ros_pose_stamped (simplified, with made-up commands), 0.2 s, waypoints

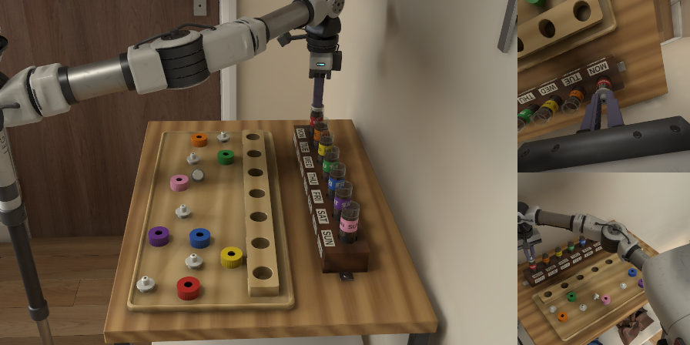R 775 428 131, 0 0 -100, -15 99 0, 11. Base. Camera 939 -804 696, -20 83 -53, 97 25 2
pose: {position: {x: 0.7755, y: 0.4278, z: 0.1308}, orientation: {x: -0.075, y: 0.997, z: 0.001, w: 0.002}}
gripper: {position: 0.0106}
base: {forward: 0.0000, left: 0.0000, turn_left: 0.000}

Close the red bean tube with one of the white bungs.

pose: {position: {x: 0.7753, y: 0.4278, z: 0.1268}, orientation: {x: -0.076, y: 0.997, z: 0.000, w: 0.003}}
gripper: {position: 0.0266}
base: {forward: 0.0001, left: 0.0000, turn_left: 0.000}
